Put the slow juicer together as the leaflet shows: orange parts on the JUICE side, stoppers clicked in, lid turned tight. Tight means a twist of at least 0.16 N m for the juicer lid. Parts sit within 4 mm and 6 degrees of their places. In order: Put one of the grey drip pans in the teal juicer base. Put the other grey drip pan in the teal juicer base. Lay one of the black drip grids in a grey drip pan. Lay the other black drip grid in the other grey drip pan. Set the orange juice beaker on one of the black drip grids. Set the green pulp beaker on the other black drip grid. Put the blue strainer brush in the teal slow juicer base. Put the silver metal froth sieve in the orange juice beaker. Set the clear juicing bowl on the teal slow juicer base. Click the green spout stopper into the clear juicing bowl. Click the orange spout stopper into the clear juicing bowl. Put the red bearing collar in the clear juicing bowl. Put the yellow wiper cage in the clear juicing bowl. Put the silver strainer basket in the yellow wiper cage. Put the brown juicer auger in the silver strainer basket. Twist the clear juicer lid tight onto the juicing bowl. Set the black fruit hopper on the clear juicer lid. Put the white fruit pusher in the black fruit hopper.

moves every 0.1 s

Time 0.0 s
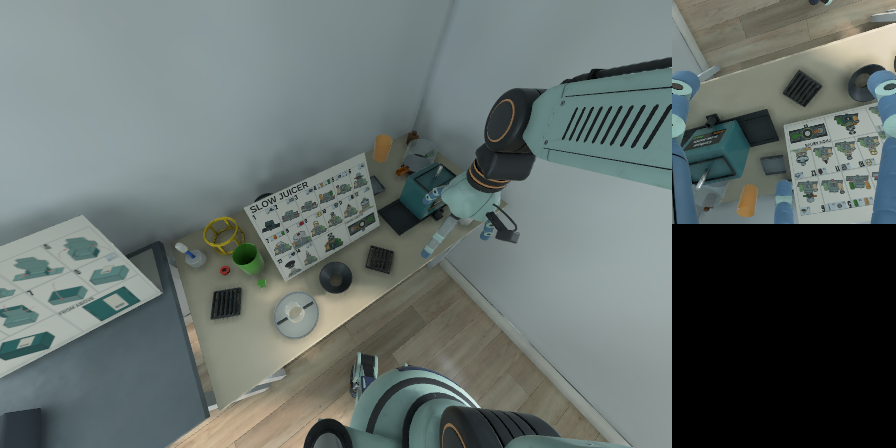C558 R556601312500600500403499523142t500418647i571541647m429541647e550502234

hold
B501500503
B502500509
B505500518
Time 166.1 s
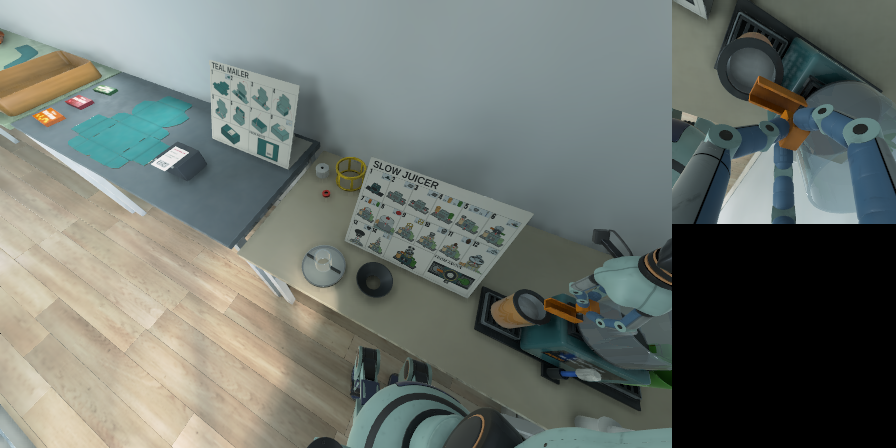C558 R623614275513599494587485453012t500497644i516508645m482510645e557504237

R505507498503500496500
R505509498502500497500
R503510499501500498500
R501511499t500520486i460483467
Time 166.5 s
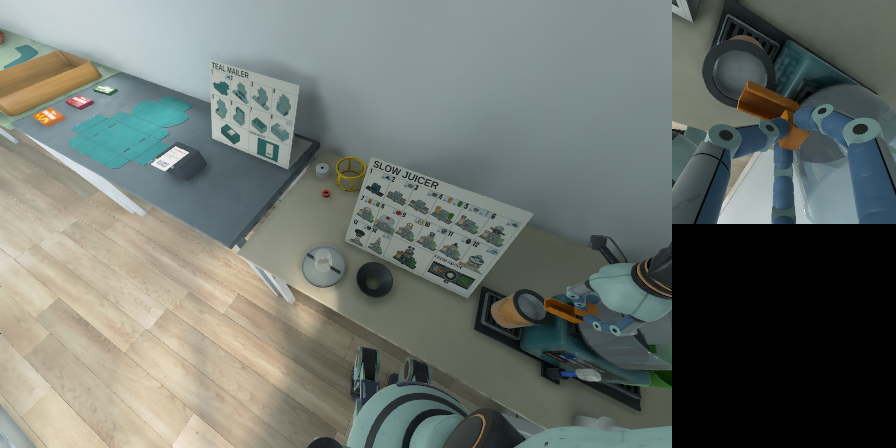C558 R625619274517598496586483453012t500497644i516508645m482510645e557504238

R500511500
R500510500
R500511500
R500515500i462484469m539483469
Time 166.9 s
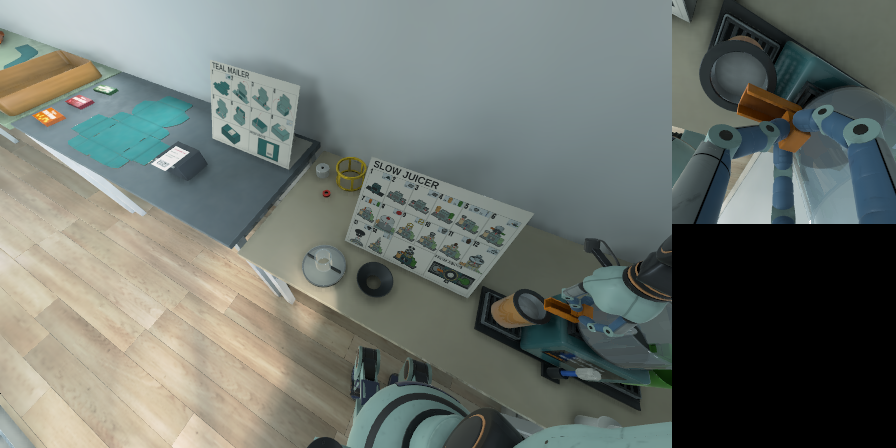C558 R625621274518598497586482453012t500498643i515509644m481510645e559505239

R501517500t500524481i465480472m537480471
R503518501
R503517500t500520484i466483474
Rt500512492i473490479m526489480
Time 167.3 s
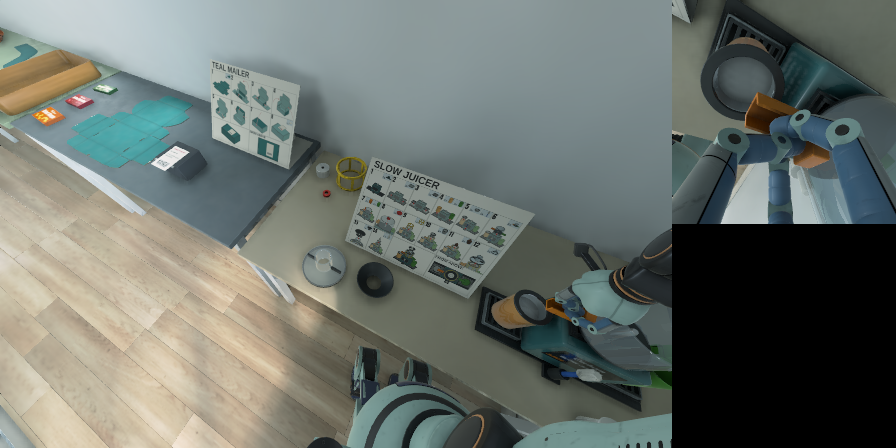C558 R624625274518598496586483453002t500512632i503492635m494498636e561505240

Rt500508496i479496484m522493485
R507498499t500507497i481499488
R507496499t500507496i479498485m522492484
R508498499i477497481m523491481
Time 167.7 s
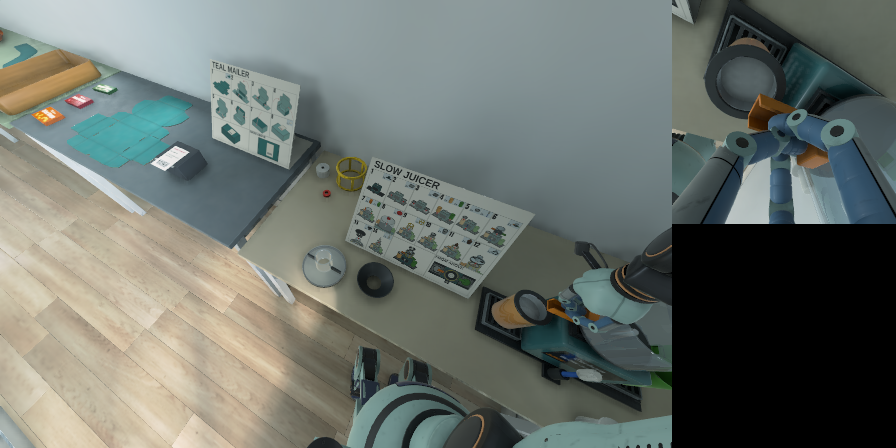C558 R624624274517598496586483453003t500513634i504492639m494500640e561505240

Rm523490479
R502501499500500500500i477497479
hold
Ri478496480m523490480
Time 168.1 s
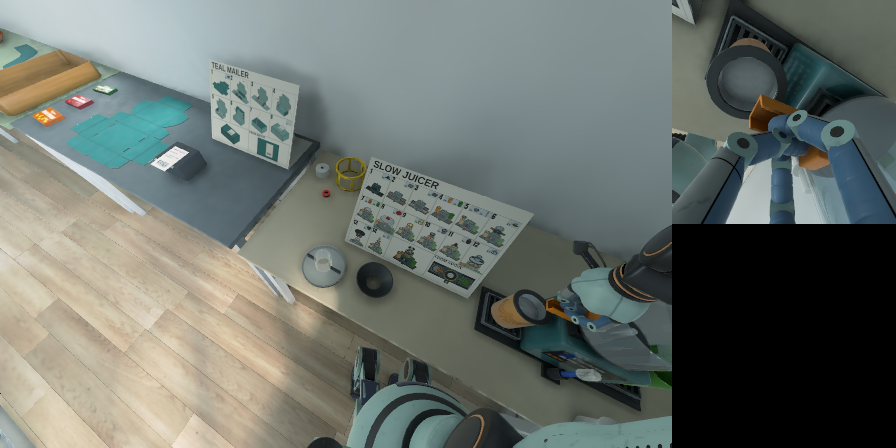C558 R623624274517598496586483452003t500515633i503493639m495501640e560505240

Rt500511495i474493477m527487477
R504500499m526487477
Ri475493478m525487477
Rt500505497i481497486m519491484
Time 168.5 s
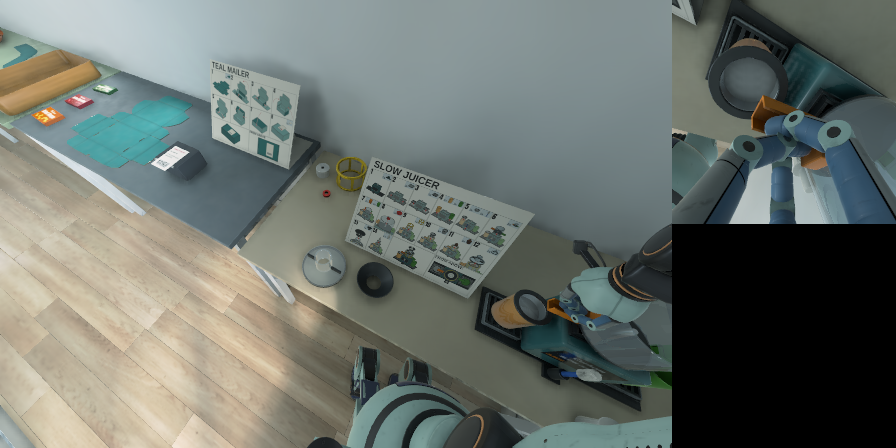C558 R623624274517598496586483452005t500518634i501490637m496500640e560505240

Rt500500501i489502493m512495491
Ri512516508m485511506
R505501498t500500501i509514505m486510505
Ri509514504m486510504
Ri511511503m486511504
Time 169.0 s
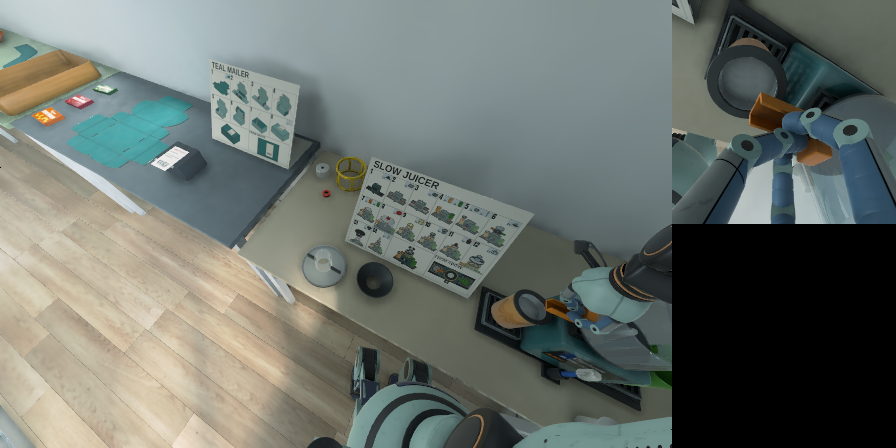C558 R623624274518598496586483452011t500514637i511503643m486507644e560505240

Ri513510503m485512504
Ri514510503m485510502
Ri514509502m486508500
Ri514509501m491504499
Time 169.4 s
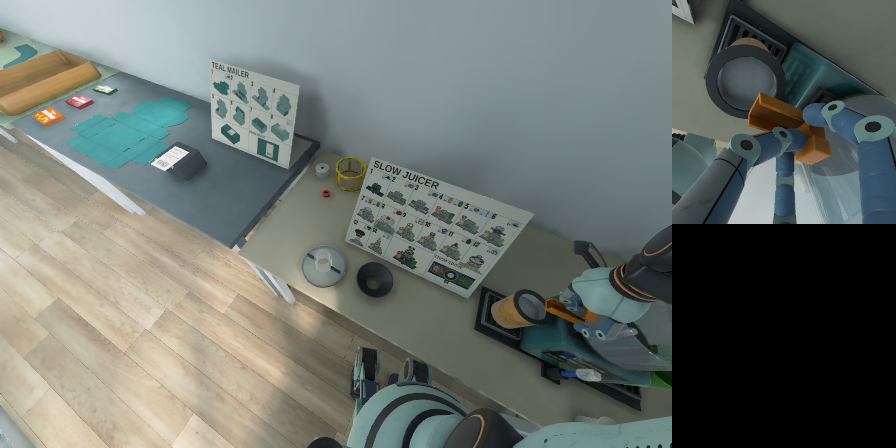C558 R623624274517598496586483452037t500513638i526515646m468520647e560505240

Rm496501500
hold
hold
hold
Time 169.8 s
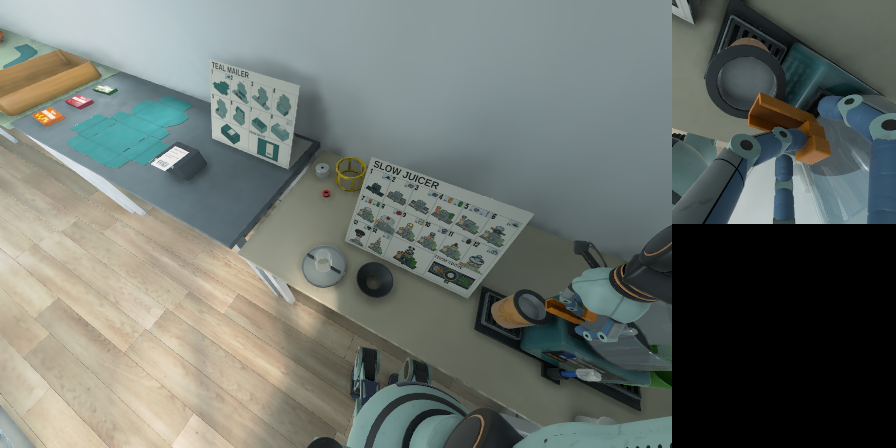C558 R623624274517598496586483452047t500513638i535521646m464521647e560505240

R504501498502500500500
R504501498504500499500
R505501498504500498500
R505501497504500498500
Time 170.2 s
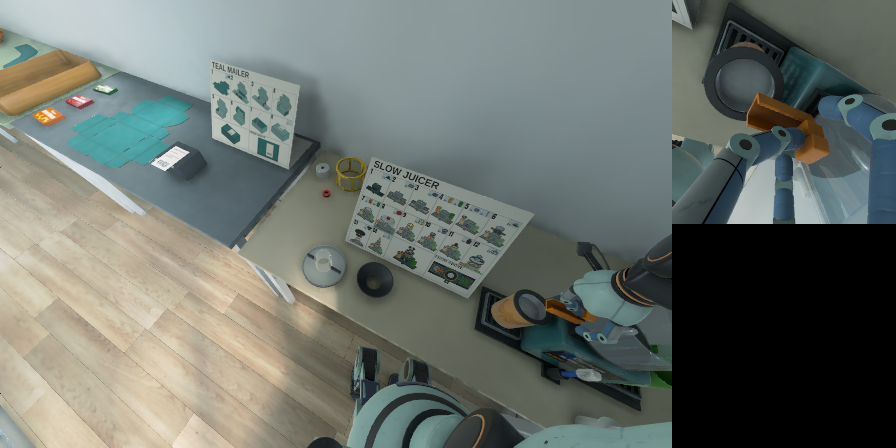C558 R624624274520598500586483452047t500512639i536521646m464521647e559504239

R505501497504500498500
R506502497504500498500
hold
R505502498
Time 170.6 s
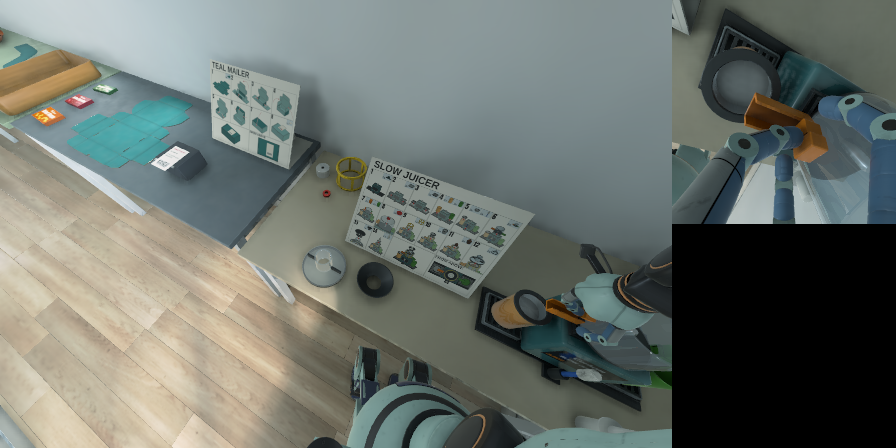C558 R624623274522597504585483451046t500510640i536521646m464521647e557504237

hold
hold
Rt500482511
Rt500483506
Rt500485504
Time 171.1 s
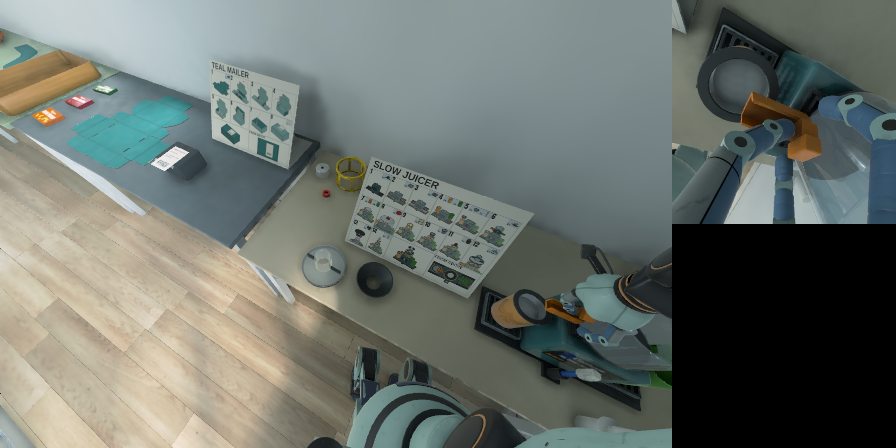C558 R624624274522597505585483451040t500498647i536521646m464521647e557504238

Rt500496499
Rt500509494
Rt500513492
Rt500514489
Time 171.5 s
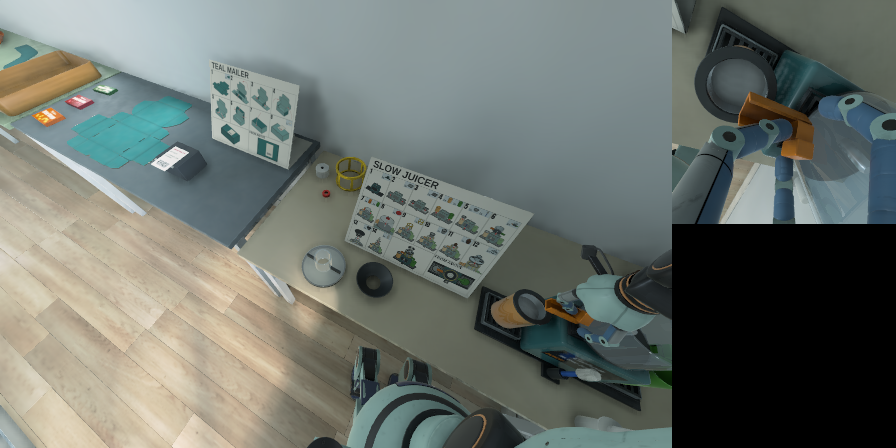C558 R625624274522597505586483451040t500502642i536521646m464521647e557504238

Rt500511489
Rt500513485
hold
hold
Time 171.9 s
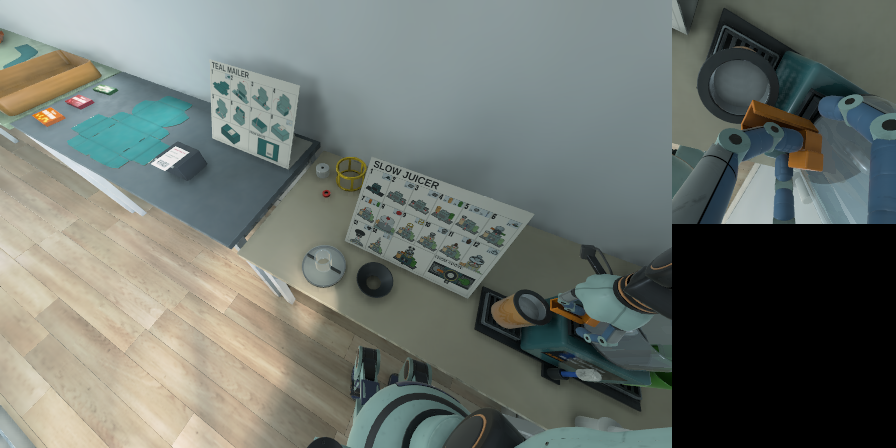C558 R624624274522598505586483451045t500509633i536521646m464521647e558504237

hold
hold
R502500499
R502502500501500500500
R502502500
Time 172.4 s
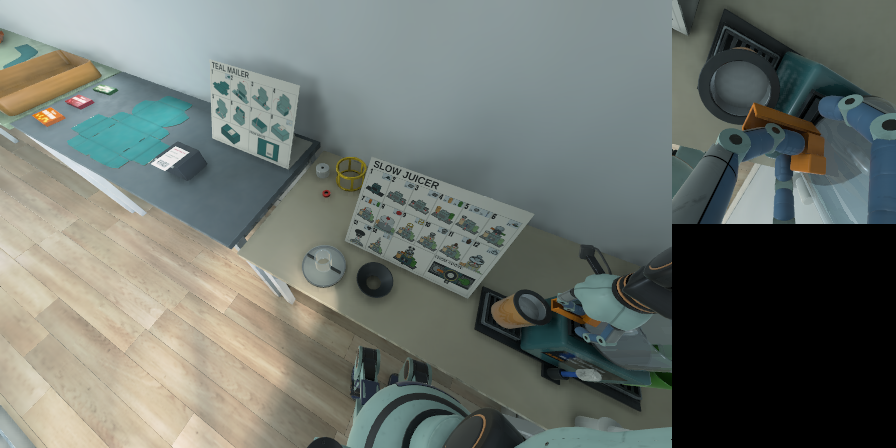C558 R624625274522598505586484451046t500510631i536521646m464521647e558504238

R502502499
R502503499
R502503500t500506495
R502503500
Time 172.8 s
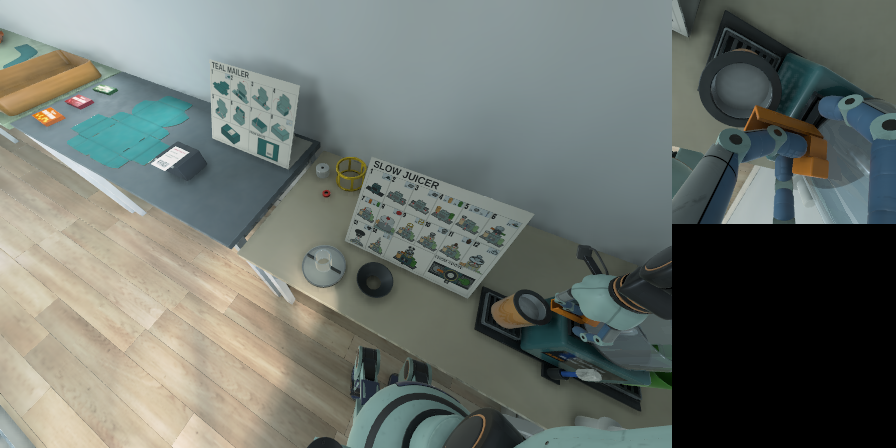C558 R624625274522597505586484451047t500512629i536521646m464521647e558504238

R502503499
R501504499
R501504500
R500502500
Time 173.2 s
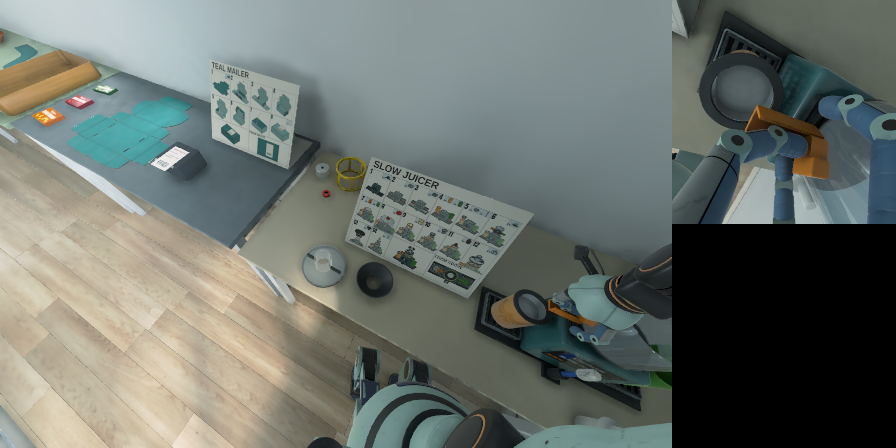C558 R623627275522597505586483451047t500512629i536521646m464521647e559504239

R498501500
R497501501
R497500502
R497500502
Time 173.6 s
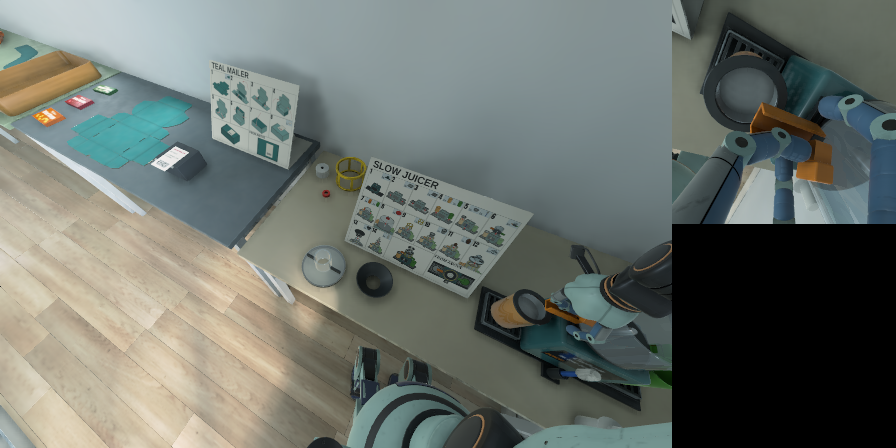C558 R622627275522597505586484451050t500516626i536521646m464521647e558504239

R496500502
R496500502
R496499502
R497497502
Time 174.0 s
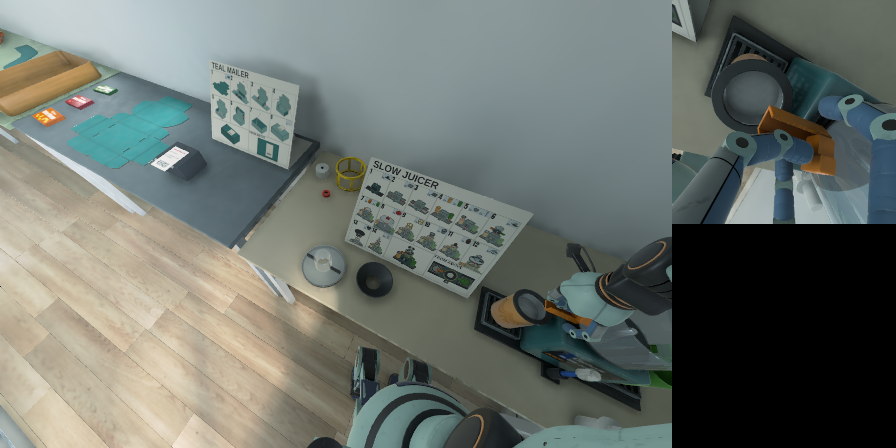C558 R620627276522597505585484451050t500517625i536521646m464521647e557504238

R497494502
R498493501
R498494501
hold
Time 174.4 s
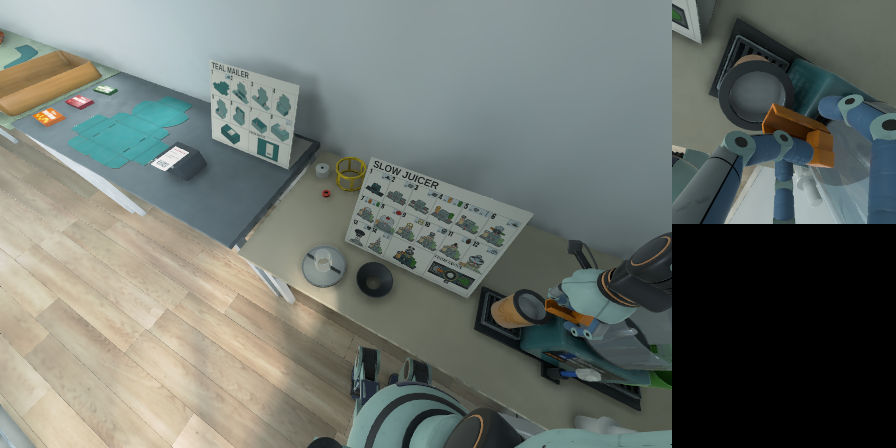C558 R619624277522597505586484451050t500517625i536521646m464521647e555504237

R500499500
hold
hold
R496495502
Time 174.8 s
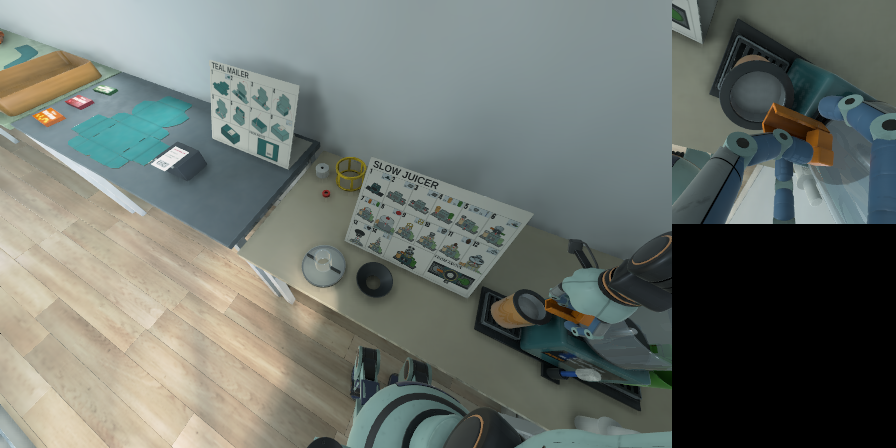C558 R619624277522597505586484451050t500517625i536521646m464521647e555504237

R492491504
R491490505
R491491505
R495494503
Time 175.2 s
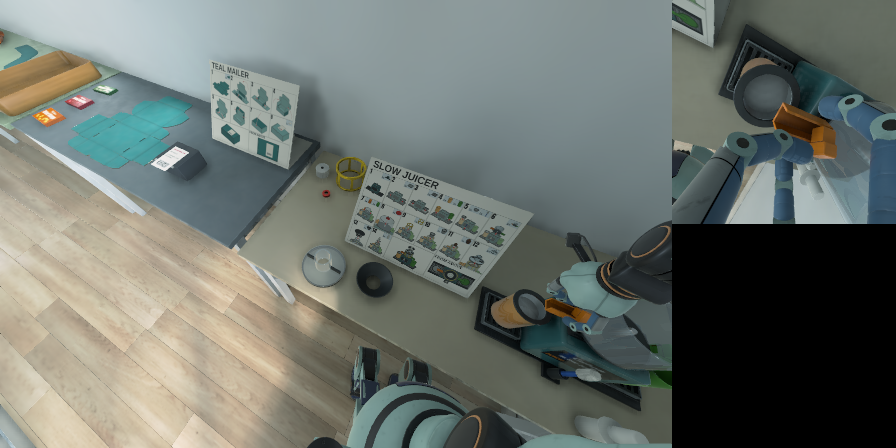C558 R616620279522597505585484451050t500517625i536521646m464521647e552503234

hold
hold
hold
R501500500
R502500499 B500502500
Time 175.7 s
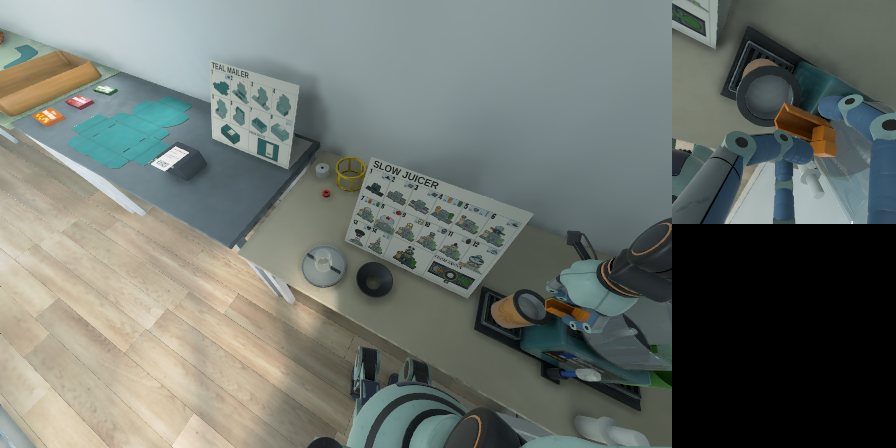C558 R616619279522597505586484451050t500517625i536521646m464521647e551503233

R503500498 B501503500
R503500498 B501504500
R505500498 B501505500
R506500497 B501506500
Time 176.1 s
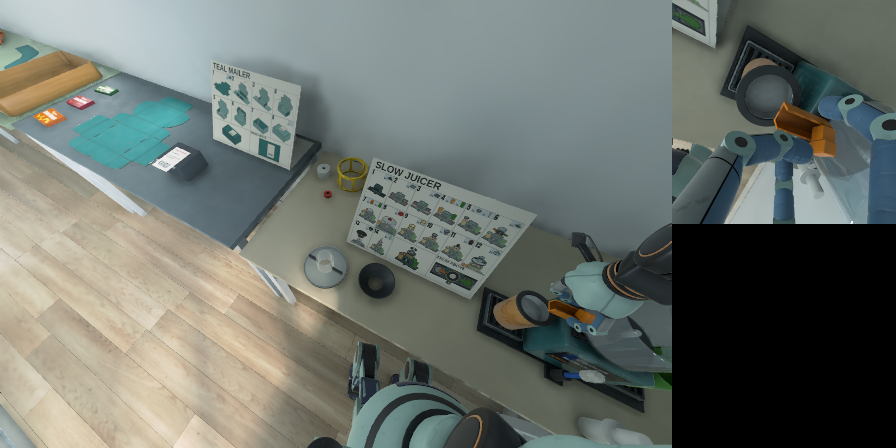C558 R617619278521598505586484451050t500517625i536521646m464521647e552503234

R506500497 B502508501
R507500497 B502509501
R509500496 B502509500
R510500495 B502510500
